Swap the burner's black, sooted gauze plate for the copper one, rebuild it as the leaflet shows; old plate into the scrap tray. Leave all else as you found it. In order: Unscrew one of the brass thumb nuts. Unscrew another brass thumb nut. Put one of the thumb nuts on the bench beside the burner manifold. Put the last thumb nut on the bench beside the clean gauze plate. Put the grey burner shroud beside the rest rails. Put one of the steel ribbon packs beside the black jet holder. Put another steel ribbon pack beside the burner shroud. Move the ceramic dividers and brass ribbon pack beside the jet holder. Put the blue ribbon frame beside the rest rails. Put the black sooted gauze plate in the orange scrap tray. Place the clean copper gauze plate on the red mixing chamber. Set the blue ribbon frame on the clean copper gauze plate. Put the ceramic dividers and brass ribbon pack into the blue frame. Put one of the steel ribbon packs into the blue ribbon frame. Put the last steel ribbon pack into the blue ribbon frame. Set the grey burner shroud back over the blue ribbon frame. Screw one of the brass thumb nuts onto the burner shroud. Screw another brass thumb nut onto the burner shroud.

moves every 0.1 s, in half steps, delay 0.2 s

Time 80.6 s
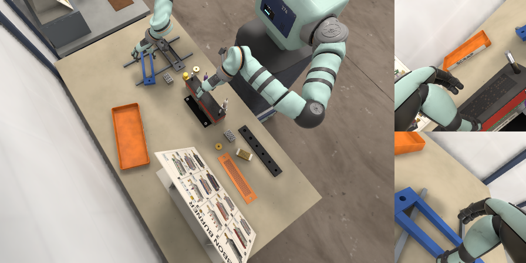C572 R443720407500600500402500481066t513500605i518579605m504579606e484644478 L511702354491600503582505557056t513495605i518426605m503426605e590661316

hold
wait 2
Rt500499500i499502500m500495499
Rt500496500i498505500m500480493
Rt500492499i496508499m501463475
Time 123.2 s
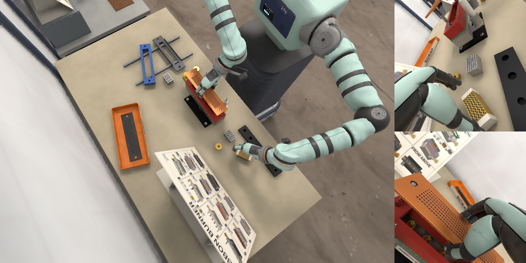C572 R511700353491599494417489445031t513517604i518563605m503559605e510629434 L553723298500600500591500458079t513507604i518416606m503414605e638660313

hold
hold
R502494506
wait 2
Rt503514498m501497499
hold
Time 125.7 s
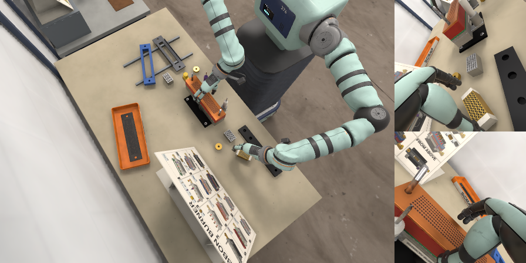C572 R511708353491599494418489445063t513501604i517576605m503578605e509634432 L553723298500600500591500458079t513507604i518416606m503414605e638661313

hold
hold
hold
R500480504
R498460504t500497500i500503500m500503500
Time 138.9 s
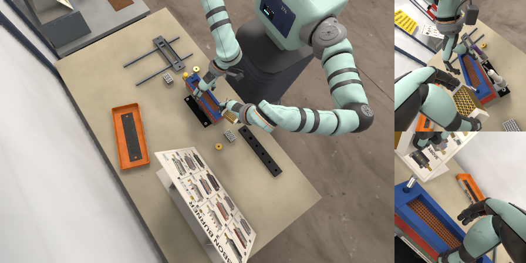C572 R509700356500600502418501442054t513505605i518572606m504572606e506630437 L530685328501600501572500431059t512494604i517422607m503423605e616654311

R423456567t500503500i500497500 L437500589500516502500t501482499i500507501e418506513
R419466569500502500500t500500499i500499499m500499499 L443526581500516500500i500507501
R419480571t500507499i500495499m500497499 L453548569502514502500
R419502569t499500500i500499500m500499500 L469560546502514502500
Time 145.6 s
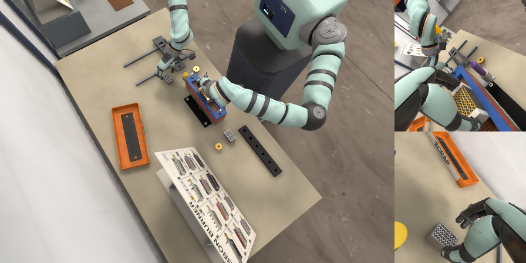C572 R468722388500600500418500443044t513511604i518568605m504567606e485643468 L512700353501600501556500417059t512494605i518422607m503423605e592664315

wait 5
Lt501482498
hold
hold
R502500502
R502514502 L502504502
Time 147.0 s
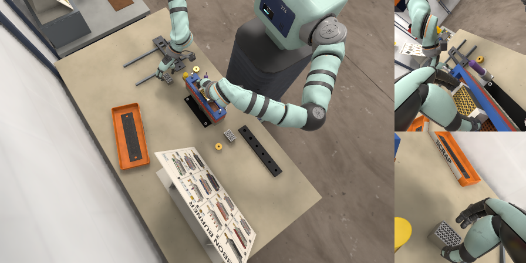C572 R468727388500600500418500443044t513511604i518568605m504567606e484646467 L512703353501600501556500417059t513494605i518422607m503423605e593666315

R502500502
hold
Rt500506500i500494500m500494499 Lt500491500i500503500m500505500
Rt500511500i500489500m500488499 Lt501500500i500500499m500501500
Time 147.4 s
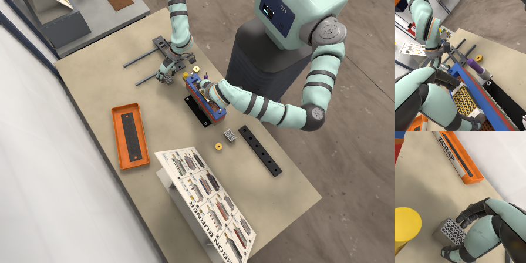C572 R469729388500600499418499443044t513511604i518568605m504567606e484647467 L512704353501600501556500417059t513494605i518422607m503423605e593666315

Rt500503500i500498500m500499500 Lt500501500i500499500m500499500
Rt500509499i500495500m500498500 Lt500501500i500498501m500498500
Rt500502500m500497500 Lt500501500i500498501m500498500
Rt500503500i500495500 Lt500502500i500498500m500497500
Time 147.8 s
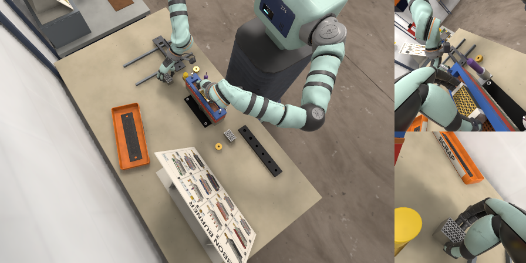C572 R469729388500600499418499443030t513518604i518561605m504562605e484647467 L512703353501600501556500417063t513496605i518420607m503421605e593666315

Rt500497500i500501500m500498500 Lt500511500i500495499m500494500
Rt500507499i500496499 Li500494498
Rt501514497i500492498m500498499 Li500494498
Rt502519495i499488497m500495498 Lt500502500
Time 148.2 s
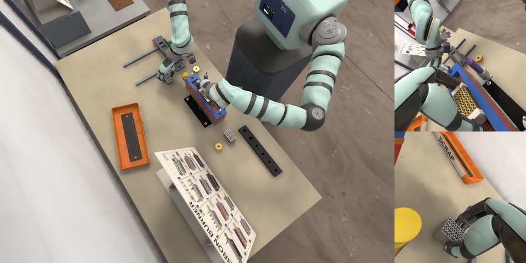C572 R468729388500600499418499443027t513519604i518559605m504559605e484647467 L512703353501600501556500417077t513505605i518416606m503416605e593666315

Rm500494498 L500488502i500495499
Ri499487497m500492498 L500472502i500497499
R502492502t501517495m500493498 L506462498498492500500t500493500i500504500m500506500
R502484504 L514462490498476500500t500488500i500511501m500511500
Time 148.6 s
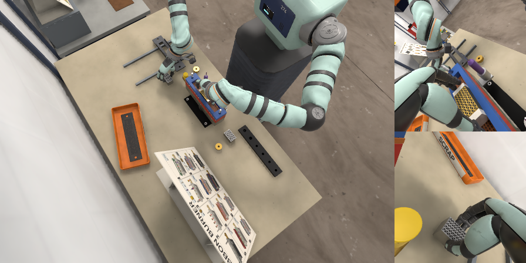C572 R469729388500600499418499443024t513522604i517558605m504558605e484647467 L512701353501600501556500417081t513507604i518412605m503415605e592665315

R508464498 L522466478500466500500t500489500i500513500m500512500
R520438490 L530470466500462500500t500490500i500511500m500512500
R532416482 L534476458500462500500t500495500i500510500m500505500
R538406478 L536482456500462500500t500495500i500505500m500504500
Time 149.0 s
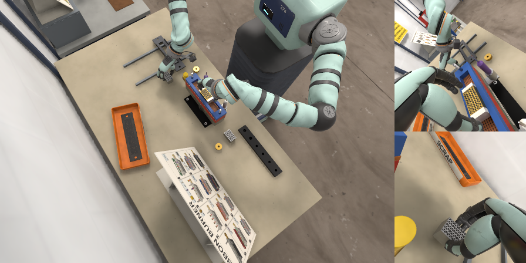C572 R470722387500600499418499443024t513521604i517557605m504558605e485643467 L516694348501600500574499432055t513495605i518426605m503428605e601659313

R540402476 L538488456500462500500t500499500i500501500m500501500
R540402476 L536492456500464500500t500492500i500503500m500504500
R544404474 L537500454500464500500t500501500i500501500m500501500
R546406473 L536506456500462500500t500493499i500506499m500503499
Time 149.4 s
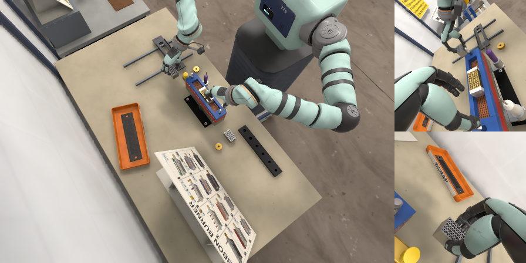C572 R478701382499600499418499443024t513521604i517557605m504558605e490630465 L523692338500600501590500456046t513490605i518431605m503432605e614654311

R548408471 L536512458498462500500t500501500i500500499m500499500
R552410469 L534520460498464500500i500499500m500499500
R560428465 L530528462500464500500
R566454459 L528534466500462500500
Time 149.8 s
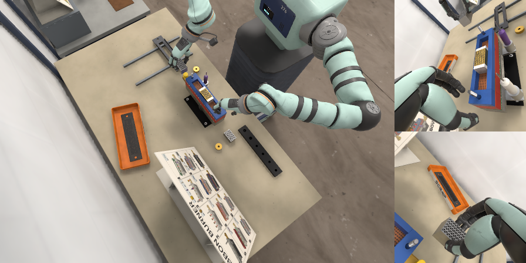C572 R489682375500600499418499443024t513521604i517557605m504558605e497619461 L531695328500600500599500483042t513488605i518434605m503433605e626651312

R560500463 L524540472500462498500
R540554476 L520546478498462498500
R520580490500500500500 L514550484498462500500
R508574498 L510552488498464500500
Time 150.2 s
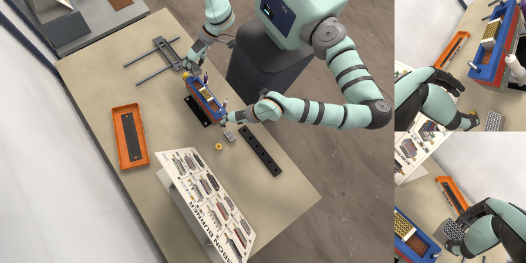C572 R502683367499600500418499443024t513521604i517557605m504558605e502619451 L537705321500600500599500512044t513489605i518433605m503432605e632651312

R504550502 L508552492498464500500
R502520504 L508548498498462500500
L506540500500462500500
L504532502500462500500e474522496
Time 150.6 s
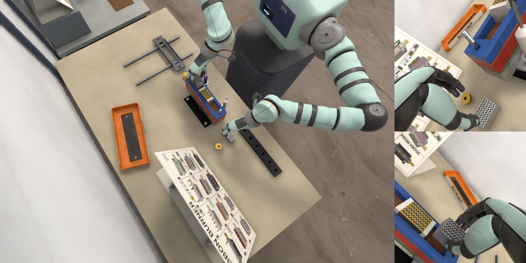C572 R502695366500600500418500443024t513521604i517557605m504558605e501624447 L538717319500600500592500539044t513489605i518433605m503432605e631656312

L500522502498470500500e476516496
hold
hold
hold
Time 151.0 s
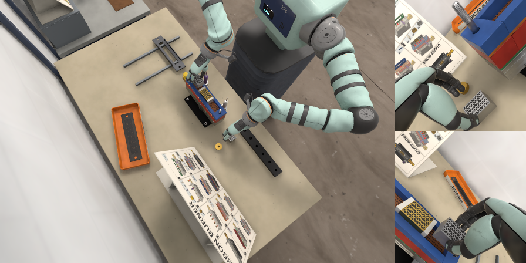C572 R502695366500600500418500443024t513521604i517557605m504558605e501624447 L539722318500600500582500557044t513489605i518433605m503432605e627659311

L502496504
R502498504498500498500
R502502504498500496500
R502508504498500496500
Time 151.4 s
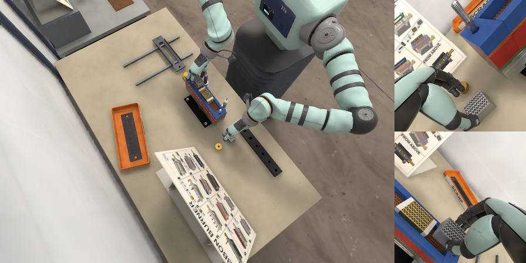C572 R503695366500600499418500443024t513521604i517557605m504558605e501624447 L539722318500600500582500557044t513489605i518433605m503432605e627659311

R502512504
R502510502
R504506498
R506504498
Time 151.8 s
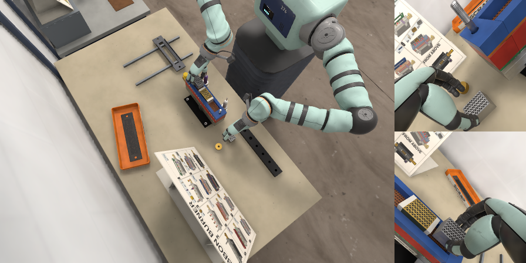C572 R503697366502600499418501443024t513521604i517557605m504558605e500626447 L538722318501600500582500557044t513489605i518433605m503432605e627659311

R502502502
R500502504
R500502504
R502502502
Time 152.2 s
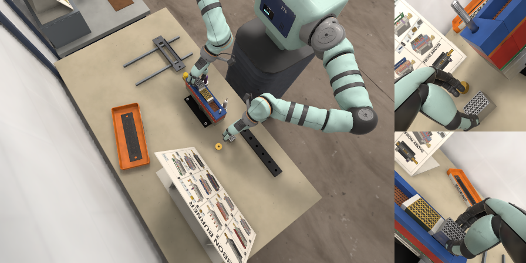C572 R503699365502600499418501443024t513521604i517557605m504558605e500627446 L539722318500600500582500557044t513489605i518433605m503432605e627659311

hold
hold
hold
R500506504 L502514502500496502500
R500514504 L500530504502494502500
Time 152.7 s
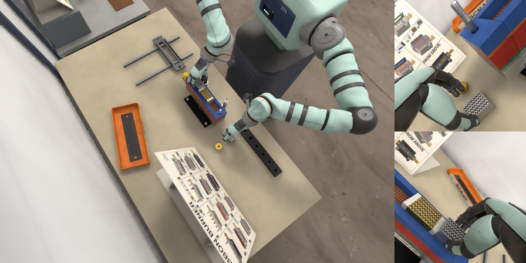C572 R503700365502600499418501443024t512521604i517557605m504558605e500627446 L539722318500600500582500557044t513489605i518433605m503432605e627659311

R502512504 L500530504
R502506502 L500520502
L502508502
R502498504 L502500504
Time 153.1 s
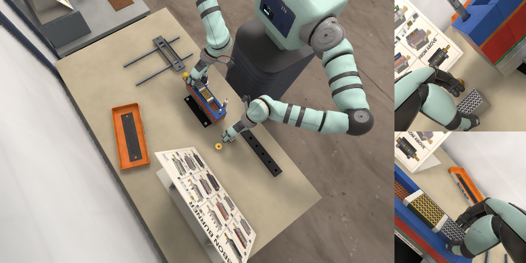C572 R503703365502600499418501443024t512521604i517557605m504558605e500629445 L538728318500600501581500559044t513489605i518433605m503432605e626663311

hold
Rt501514497i500491498m500496499 Lt500497500i500503500m500503500
Rt500505499i500497499m500499499 Lt500491500i500508500m500508500
Rt500499500i500501500m500501500 Lt500494500i500507500m500507500
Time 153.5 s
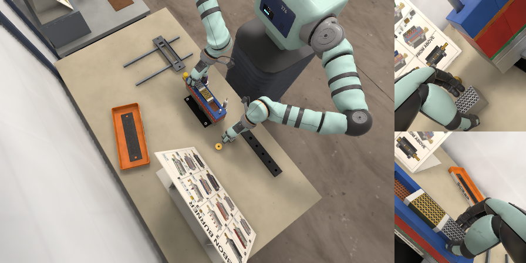C572 R503703365502600498418500443024t512521604i517557605m504558605e500629445 L539729318500600501581500559043t513488605i518433605m503433605e626663311

Rt500499500i500501500m500501500 Lt500494499i500504500m500502500
Rt500498500i500502500m500502500 Lt500499500m500502500
Rt500498500i500502500m500503500 Lt500496500i500505500m500505500
Rt500495500i500506500m500506500
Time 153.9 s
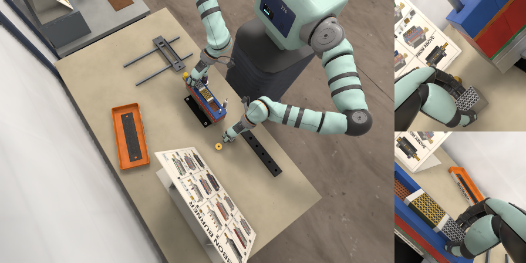C572 R503703365502600498418501443028t512519605i517559605m503560605e500629445 L539729318500600501581500559030t513481604i518440605m503439605e626663311

Rt500492500i500510500m500510500 Lt500498500i500501500m501500500
Ri500511500m500510500 Lt500491498i500504499m500501499
Rm500508500 Lt501484495i500509497m500504498
Ri500501500m500503500 Lt502481494i500511497m500506498
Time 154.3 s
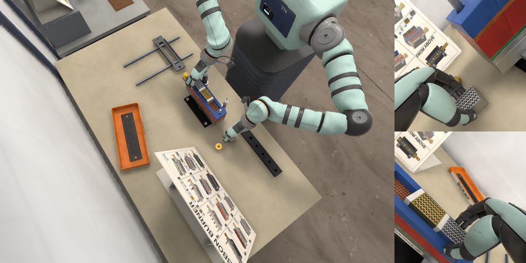C572 R503703365502600499418501443043t512512605i517568605m503569605e500629445 L539729318500600501581500559026t513480605i518442605m504441605e626663311

Ri500498500m500498500 Lt502483495
R500494504i500497500m500496500 Lt502482495i499513497m500507498
R500480504
R500462504t500496500i500503500m500502500 L500494502
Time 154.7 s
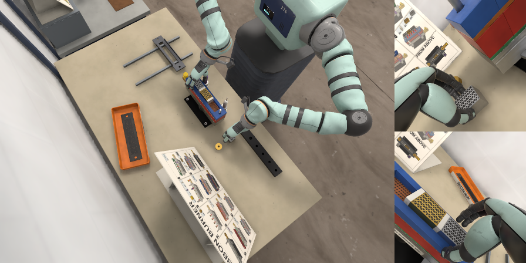C572 R503703365502600499418501443046t512511604i517569605m503570605e500629445 L539729318500600501581500559024t513478604i518442605m503441605e626663311

R496438512t500491500i500509500m500509500 L500488502
R488426528t500490500i500510500m500510500 L500476504
R471440556e483472558 L500448506
R455462580e469486580 L498422508
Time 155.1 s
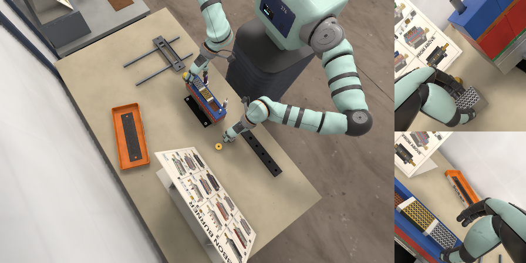C572 R502691368502600498418501443060t512503605i518576606m503576605e500622451 L538727318500600501581500559024t513479604i517443606m503442605e626662311

R447492591502500500500 L492406514
R447518593 L488398518
R449534591 L484398522
R451542587 L482398524500502500500
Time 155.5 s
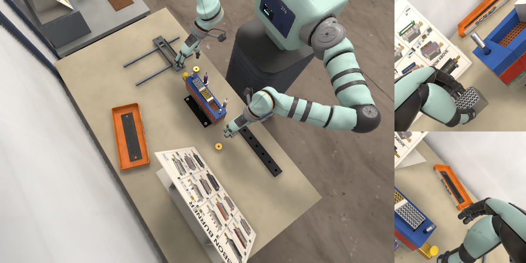C572 R491689386501600499418500442066t512500605i518579605m503579605e493621469 L537709321499600500581500559024t513479604i517443606m503442605e627654311

R451548585502502502500 L478400530
R453552583 L474402536
R455556582 L470406542
R455560580 L463418548
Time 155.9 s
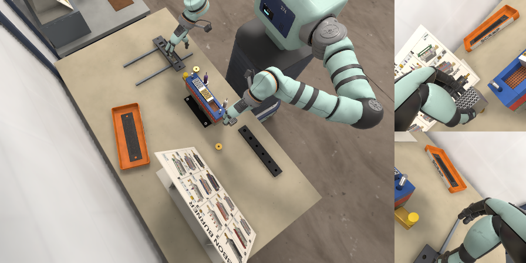C572 R480700404501600499418500443066t512500605i518579605m503579605e488627486 L532688326499600501581500558024t513479604i517443606m503442605e621647312

R459564576 L455450558498502500500
R461568568 L453486561
R471564552 L465534546
R482554536502500502500 L480574526
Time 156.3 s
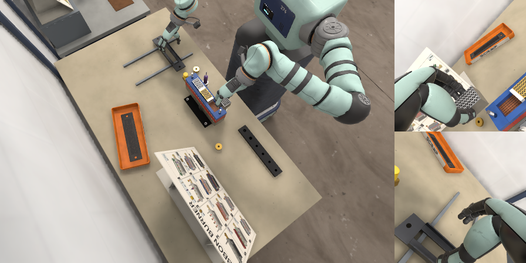C572 R471714420501600499418500443066t512500605i518579605m503579605e486635500 L522677338500600500582500558024t513479604i517443606m503442605e606643314

R494530516 L494578510
L502562504502502500500
R504496500 L504534502
hold
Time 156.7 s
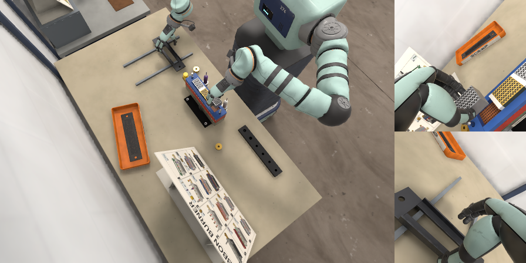C572 R468723425500600500418500443066t512500605i518579605m503579605e485640502 L519693341500600500582500557024t513479604i517443606m503442605e601651313

hold
hold
hold
hold
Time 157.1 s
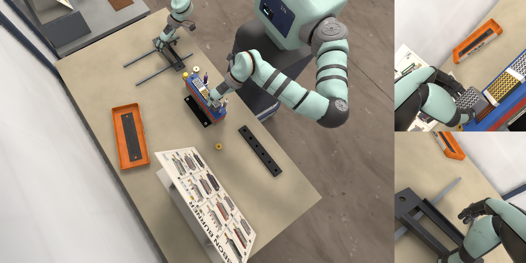C572 R468722425500600500418500443066t512500605i518579605m503579605e485640502 L519694342500600500582500557024t513479604i517443606m503442605e601652313

L504496500
R502498498 L504496500
hold
hold
hold
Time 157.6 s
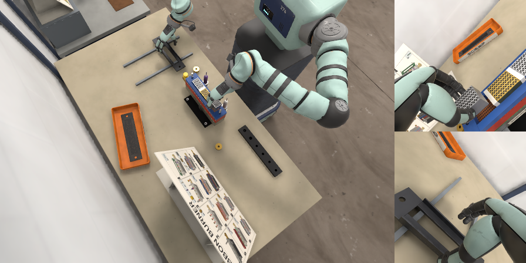C572 R468722424500600500418500443066t512500605i518579605m503579605e485640502 L520694341500600500582500557024t513479604i517443606m503442605e602652313

L504502500500502506500
L506508500500502510500
L506510500500502508500
L504512502
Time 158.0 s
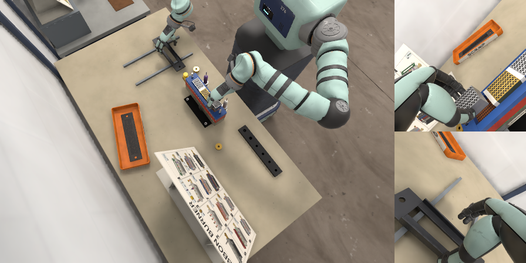C572 R468723424500600500418500443066t512500605i518579605m503579605e485640502 L520696341496600500583503556024t513479604i517443606m503442605e604653312

L498508506
L496506510
L498504506
L500504504
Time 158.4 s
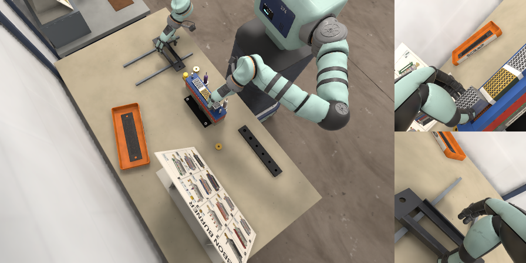C572 R468722424500600500418500443066t512500605i518579605m503579605e485640502 L519698342495600500583504556024t513479604i517443606m503442605e603655312

L502502502
L502502502
Lt500481495i500513496
hold
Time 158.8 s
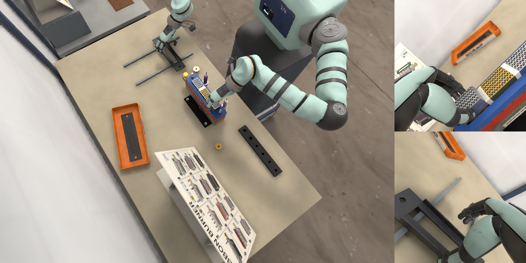C572 R468722424500600500418500443066t512500605i518579605m503579605e485640502 L519700342495600500583504556024t513479604i517443606m503442605e603656312

hold
R500514500498498500500 L502506500
R500530500 L502514502
R500528500500498500500 L502514502
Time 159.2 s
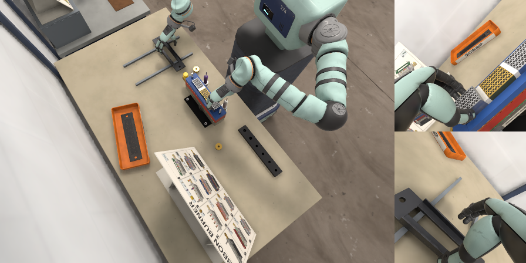C572 R468724424500600500418500443066t512500605i518579605m503579605e485641502 L519701342495600501583504556024t512479605i518443605m503442605e603656312

R502518500 L502506500
R502510502 L502500500
hold
Lt502481494i499512496m501505499
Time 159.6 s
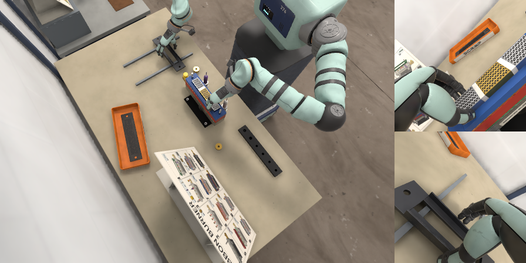C572 R468729424500600500419500442066t512500605i518579605m503579605e484644501 L519703342495600501583504556024t512479605i518443605m503442605e603658312

Rt500503500i500498500m500497500 Lt501485496i499509497m501504499
Rt500508500i500492500m500491500 Lt500495499i500503499m500501499
Rt500512500i500488500m500488500 Lt500501500i501500500m499500500
Rt500511500i500489500m500489500 Lt500502500i500499500m499499500
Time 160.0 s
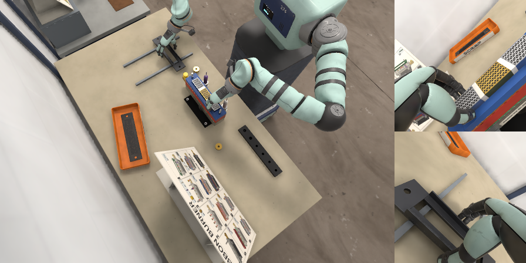C572 R468729424500600500419500442060t512503605i517576605m503575605e484644501 L519703342495600501583504556025t512479605i518442605m504442605e603658312

Rt501505500i500498500m500499500 L502500502t500502500i500499500m500498500
Rt501511499i500495499m500498499 Lt500503500i500498500m500498500
Rt501519498i500491499m500496499 Lt500507500i500495500m500495500
Ri500490499m500494499 Lt500511500i500492500m500492500
R502496500t501520497i500487499m500491499 Lt500512500m500494500
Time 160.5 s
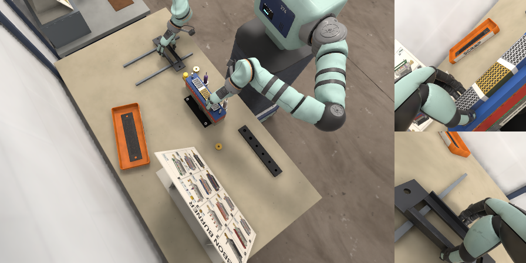C572 R468729424500600500419500442048t513509605i518569605m503570605e484644501 L519703342495600501583504556029t512481604i518440605m503439605e603658312

Lt500510500
Lt500502500
Lt500498500
L502494500t500497500m501500500
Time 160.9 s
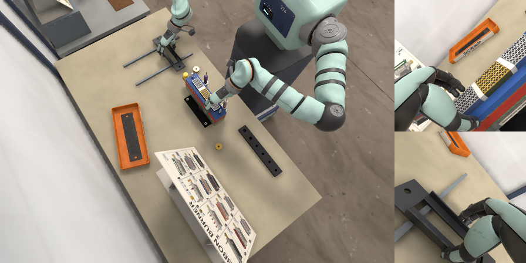C572 R468729424500600500419500442047t512510605i518569605m503569605e484644501 L519703342495600501583504556047t512492604i518433605m503433605e603658312

L502480500
R502496500 L504460498
R502488500 L506440484500504500500t500499500
R502476500 L508430464500510498500
